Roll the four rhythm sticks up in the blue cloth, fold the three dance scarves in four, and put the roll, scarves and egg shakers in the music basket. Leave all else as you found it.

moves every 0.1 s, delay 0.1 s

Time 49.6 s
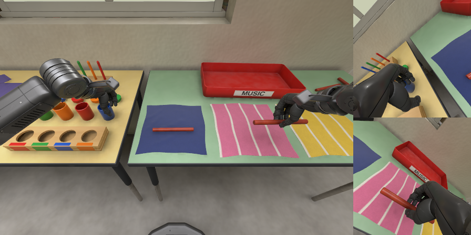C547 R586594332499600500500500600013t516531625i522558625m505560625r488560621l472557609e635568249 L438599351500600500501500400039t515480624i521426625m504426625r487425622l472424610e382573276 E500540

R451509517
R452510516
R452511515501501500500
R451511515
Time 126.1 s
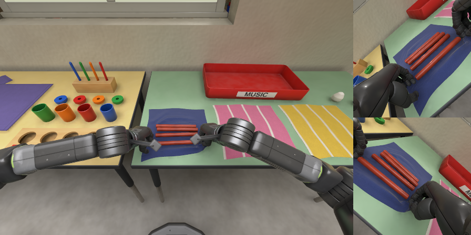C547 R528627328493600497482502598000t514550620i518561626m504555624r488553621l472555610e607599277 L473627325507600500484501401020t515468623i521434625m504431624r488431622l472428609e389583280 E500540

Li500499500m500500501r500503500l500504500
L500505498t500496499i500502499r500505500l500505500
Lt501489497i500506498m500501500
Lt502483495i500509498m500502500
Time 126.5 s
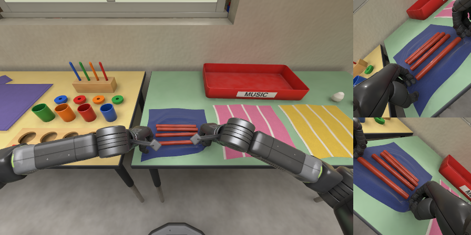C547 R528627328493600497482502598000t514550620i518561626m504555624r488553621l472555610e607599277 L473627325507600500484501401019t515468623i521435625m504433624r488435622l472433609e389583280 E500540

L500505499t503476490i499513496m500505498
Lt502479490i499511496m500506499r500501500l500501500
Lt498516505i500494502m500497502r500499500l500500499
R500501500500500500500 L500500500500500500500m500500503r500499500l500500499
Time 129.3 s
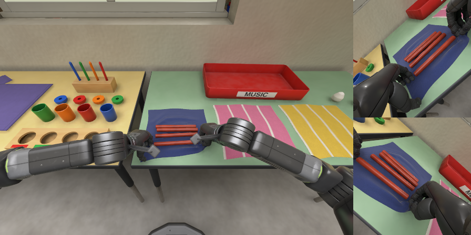C547 R528627328493600497482502598000t513550620i518561626m504555624r488553621l472555610e607599277 L473626321507600499484500401047t515484624i521422625m504422625r488422621l472420609e388583279 E500540

L501502499
L501503499
L500505500
L500505500
L500506499500500500500
L500505499m500499501
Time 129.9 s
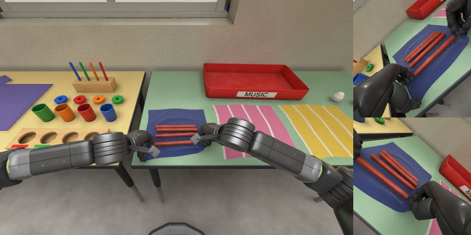C547 R528627328493600497482502598000t513550620i518561626m504555624r488553621l472555610e607599277 L473627321507600500484501401047t515485624i521422625m504423625r488422621l472420609e388584279 E500540

hold
hold
L500504499m500498501
Lt501499500
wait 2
L500504500t501498500i500501500m500500501r500504500l500504500
Lt501494500i500503500m500501500r500506500l500506500
L500504501
L500504501t500494500i500503500m500501500
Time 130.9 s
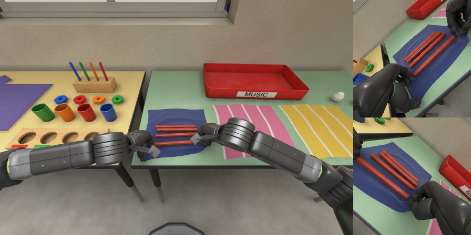C547 R528627328493600497482502598000t513550620i518561626m504555624r488553621l472555610e607599277 L473627321507600500484501401044t515483624i521424625m504423625r488426622l472424609e388584279 E500540

L500504502t500495499m500502500r500502500l501502500
L500504502t500495499i500502499r500502500
L500504502i500503499m500502500r500503500l500503500
L500504502t500497500
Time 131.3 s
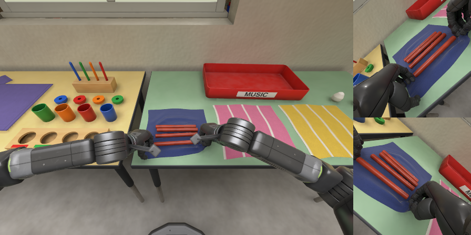C547 R528627328493600497482502598000t513550620i518561626m504555624r488553621l472555610e607599277 L473627322507600500483501401036t515478623i521427625m504426624r488429621l473427609e388584279 E500540

Li500501500
L500504501i500501501m500500501r500501500
L500504501t500498500m500501501r500501500l500501500
Lt500497500i500502500
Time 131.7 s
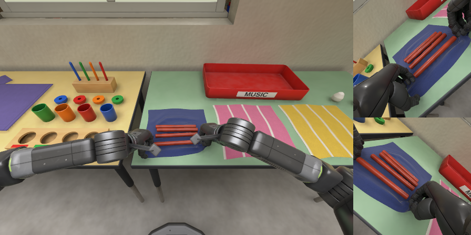C547 R528627328493600497482502598000t513550620i518561626m504555624r488553621l472555610e607599277 L473627322507600500483501401033t515476623i521428625m504428624r488431621l472429609e388584279 E500540

Li500502500m500501501r500502500l500502500
L500505500t500497500i500502500r500502500l501502500
Li500502500m500501501r500502500l501502500
Lt500498500r500502500l500502500
Lt500499500r500502500l500502500
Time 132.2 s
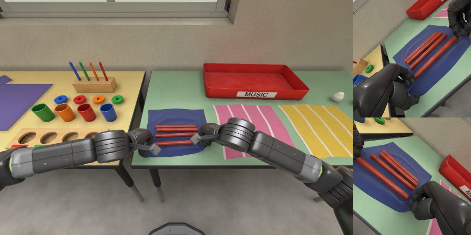C547 R528627328493600497482502598000t513550620i518561626m504555624r488553621l472555610e607599277 L473627323507600500483501401028t515473623i521432625m504430625r488434621l473431609e388584279 E500540

hold
Lt500499500i500501500m500501500
L500504500500500500500t500498500l500501500
Li500502500
L500505501t500497500r500501500
L500505501501500500500m500501501l500501500
L500504502i500501500
Lt500497500i500501500r500501500l500502500
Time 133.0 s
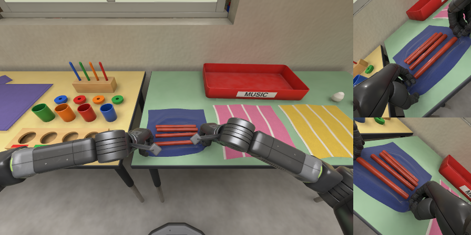C547 R528627328493600497482502598000t513550620i518561626m504555624r488553621l472555610e607599277 L473627323507600501483502401023t515471623i521434625m504432625r488436621l472434609e388584279 E500540

L500504502i500502500m500501500r500502500
L500505502501500500500m500501500l500502500
Lt500498500i500502500r500502500
L500504501m500501500l500501500
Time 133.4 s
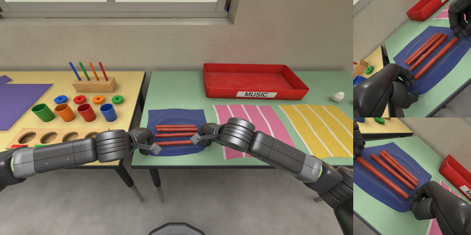C547 R528627328493600497482502598000t513550620i518561626m504555624r488553621l472555610e607599277 L474627324507600502483503401020t515469623i521435625m504434625r488438621l472436609e389584279 E500540

Lt501498500r500501500l500501500
Lt500498500i500502500m500501500r500501500l500501500
Lm500501500r500501500l500501500
Lt500498500r500501500l500501500
Lt500498500m500502500r500502500l500501500
Li500502499l500501500
L499504501t500498500l500501500
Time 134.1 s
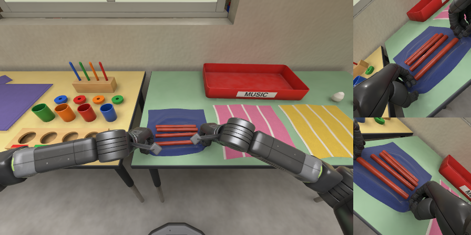C547 R528627328493600497482502598000t513550620i518561626m504555624r488553621l472555610e607599277 L474627324507600502483503401015t515467623i521437625m504436625r488440621l472438609e389584279 E500540

L500505501l500501500
L500505502
L500504502t500499500r500501500l500501500
L500504502
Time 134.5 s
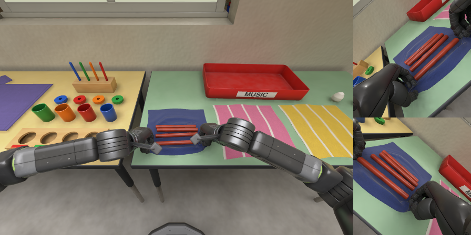C547 R528627328493600497482502598000t513550620i518561626m504555624r488553621l472555610e607599277 L474627325507600502483503401012t515465623i521439624m504437624r488441621l472439609e389584280 E500540

L500504502
L500504502i500501500
L500504502m500501500
L500504502
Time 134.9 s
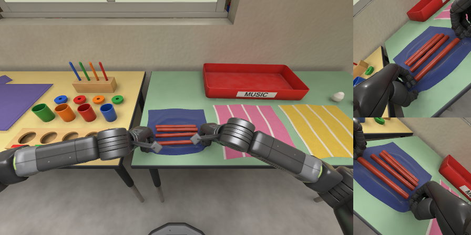C547 R528627328493600497482502598000t513550620i518561626m504555624r488553621l472555610e607599277 L474627326507600502483503401011t515465623i521440624m504438624r488442621l472440609e389584280 E500540

L500505502t500499500
L500504502l500501500
hold
hold
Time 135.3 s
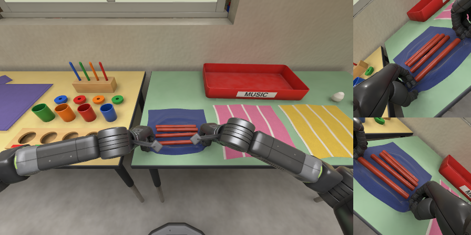C547 R528627328493600497482502598000t513550620i518561626m504555624r488553621l472555610e607599277 L474627326507600502483503401010t515464623i521440624m504438624r488442621l472440609e389584280 E500540

hold
Lr500501500
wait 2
Lt500499499i500501500
L500504500501500500500t501494499i500503500m500502500
L500504500502500500500t501493498i500504499
L499504499503500500500
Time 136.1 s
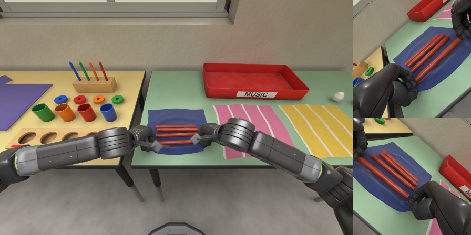C547 R528627328493600497482502598000t513550620i518561626m504555624r488553621l472555610e607599277 L474627327507600504483505402004t516460622i521442624m504440624r488443621l472441609e389584280 E500540

Lt500495498i500503499m500502500r500501500l501501500
L500503499501499500500
Lt500496499
L500504499500500500500l500501500
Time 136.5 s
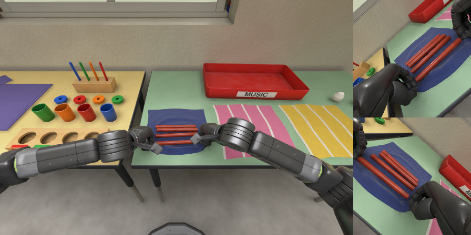C547 R528627328493600497482502598000t513550620i518561626m504555624r488553621l472555610e607599277 L474627327507600506484507402002t516459621i521443624m504441624r488444621l473441609e389585279 E500540

Li500503500
Lr500501500
Lt500496499m500501500l500501500
Lm500502500
Li499504499r500501500
Lt500495499l500501500
Lt501490496i499507497m500503499
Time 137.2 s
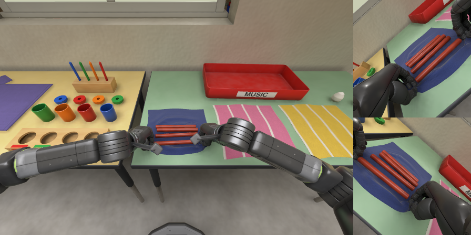C547 R528627328493600497482502598000t513550620i518561626m504555624r488553621l472555610e607599277 L474627327507600506483507402000t516458622i520443625m504443624r488445621l472444609e389585279 E500540

Lt502481491i500512495m500506498r500501500l500501500
L499503499t502480491i500513495m500506498l500501500
hold
L500503499r500501500
Lt502481491i498515495m500505498l500501500
Lm500506498r500502500
Ll500501500
Lt502480490i500516494l500501500
Lt503479490m501506498r500501500l500501500
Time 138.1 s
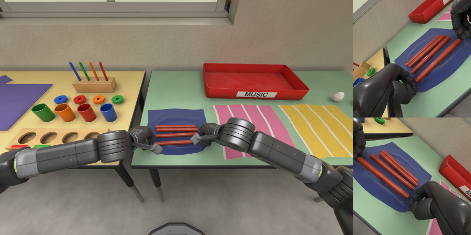C547 R528627328493600497482502598000t513550620i518561626m504555624r488553621l472555610e607599277 L474627327507600506484507402000t516457622i521443625m504445624r488448621l472446609e389585279 E500540

Ll500501500
hold
Ll500501500
R500500500 L500503499
R500499500 L500501500
R500497500 L500499500498500500500
R500495501 L500496501
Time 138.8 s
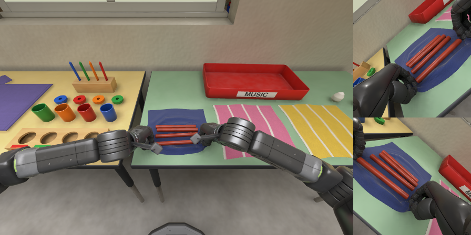C547 R528626328493600496482502598000t513550620i518561626m504555624r488553621l472555610e607599277 L474627327507600506484507402000t517457622i522443625m505445624r488449621l472447609e389585279 E500540

R500493501 L499493502498500500500
R500493501 L499492503498500500500
R500492502500500499500 L500492503497500500500
R500492503 L500492503497500501500r500501500
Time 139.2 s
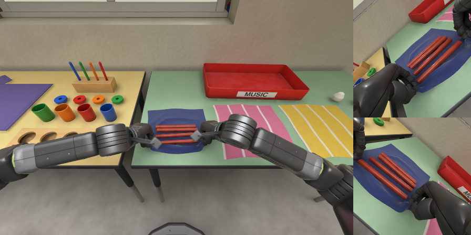C547 R528623329493600497482502598000t513550620i518561626m504555624r488553621l472555610e607598278 L474624328507600503484504401000t517457622i522443626m505445624r488449621l472447609e389583280 E500540

R500493503499500500500 L500492503497500501500
R500493503498500500500 L500492504
R500493503 L500492504498500500500
R500493504499500500500 L499492505497500500500
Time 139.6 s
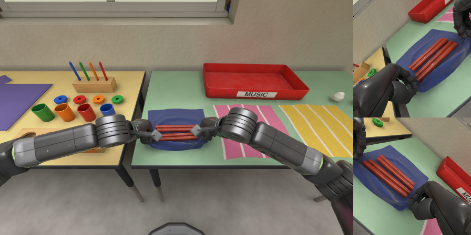C547 R528620330494600495482504598000t513550620i518561626m504555624r488553621l472555610e605596280 L474620329507600499484500401000t517456622i522443626m505445624r488449621l472447609e390581283 E500540

R501493504499500500500 L499493505497500501500
R501493505498500499500 L500493505497500501500
R500493505 L501493505
R500493505499500500500 L500493506498500500500
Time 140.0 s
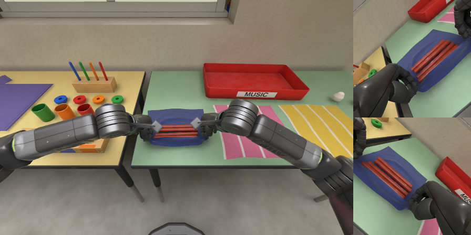C547 R528617332494600493482506598000t513550620i518561626m504555624r488553621l472555610e605595282 L474617331506600495484496401000t517456622i522443626m505445624r488449621l472447609e391579284 E500540

R500493505499500500500 L499494506497500500500
R500493505498500500500 L500494506
R500495505 L500495505498500501500t502479490
R500496504 L500496504
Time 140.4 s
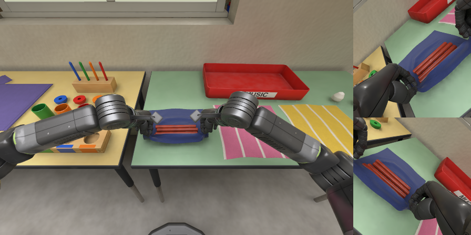C547 R528614334494599491482508598000t513550620i518561626m504555624r488553621l472555610e603593284 L473615333506599492484493402000t517456622i522443626m505445624r488449621l472447609e393577286 E500540

R500497503 L500498503499500500500
L500499501m500506497
hold
hold
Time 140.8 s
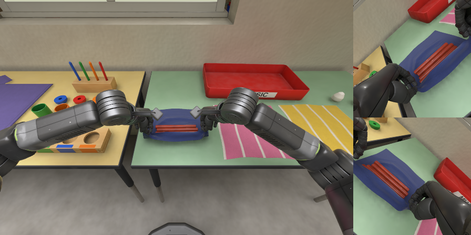C547 R528613336494599491482508598000t513550620i518561626m504555624r488553621l472555610e603592285 L473614335505599490484491402000t517456622i522443626m504445624r488449621l472447609e393577287 E500540

hold
hold
R500499500499500500500 L500499501499500500500
R501498502 L500497502
R501497504498500499500 L500495504498500501500
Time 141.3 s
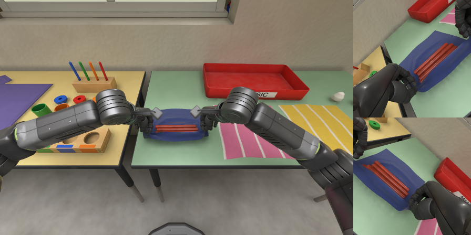C547 R528613336494599490482509598000t513550620i518561626m504555624r488553621l472555610e602592286 L473613335505599489484490402000t517456622i522443626m504445624r488449621l472447609e394576287 E500540

R500497504498500499500 L500495505
R500496505497500499500 L500495506498500500500
R500496506 L500495506498500500500
R500496506498500500500 L500495507497501500500
